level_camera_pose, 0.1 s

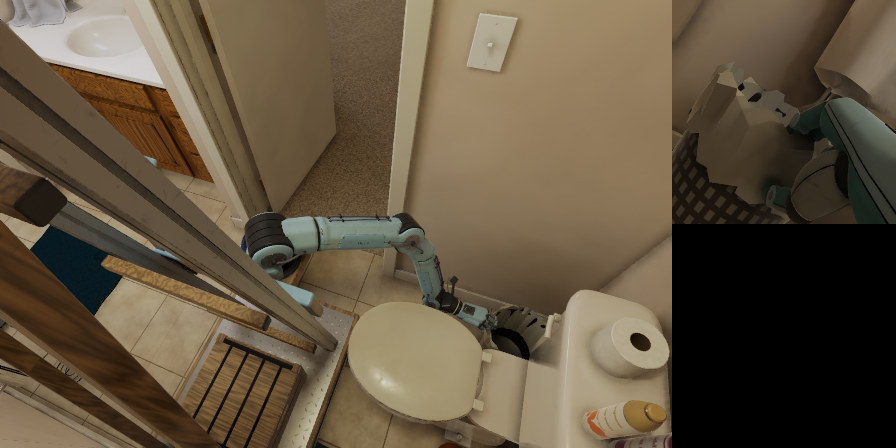R 490 1445 468, 60 74 -31, 65 -68 -34, 20, tips 15 26 124, 24 64 124, 7 58 125, -10 40 60, -21 40 54. Camera 1705, -5 84 55, 100 6 0
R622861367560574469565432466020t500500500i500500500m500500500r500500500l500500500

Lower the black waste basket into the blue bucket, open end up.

R622859368561573469565432466005t501517496i500496499m499491496r500501499l500500499
